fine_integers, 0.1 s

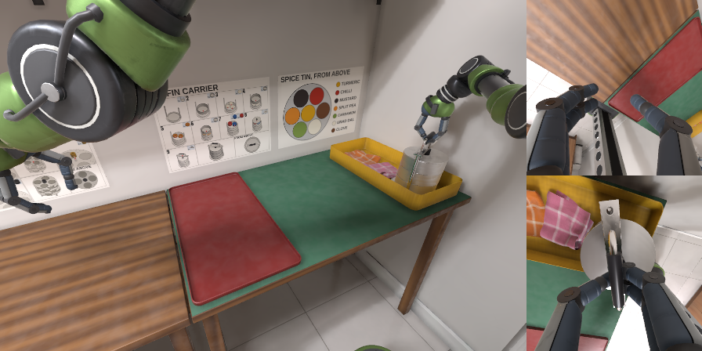R 434 -445 222, 0 0 -100, -94 -35 0, 0, tips 0 -2 141, 12 0 144, -12 0 144. L 464 632 303, 9 -24 -97, 63 -74 24, 45, tips 0 32 146, 12 -30 147, -12 -30 147. Base. Camera -85 400 570, 80 -33 -50, -40 -92 -4
43405,-44483,22170,25757,-17949,12,0,0,-224,14065,1151,-1,14352,-1152,-7,14362,46432,63239,30313,27053,9841,14,4493,0,3175,14575,1151,-3043,14693,-1152,-3014,14665,0,0,0

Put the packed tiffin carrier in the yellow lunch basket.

43423,-44544,22233,25747,-17948,25,0,0,2149,12395,1152,-2145,12933,-1151,-2166,12947,46392,63261,30321,27043,9836,15,4527,0,3168,14579,1152,-3029,14704,-1152,-3102,14682,-2,6,1
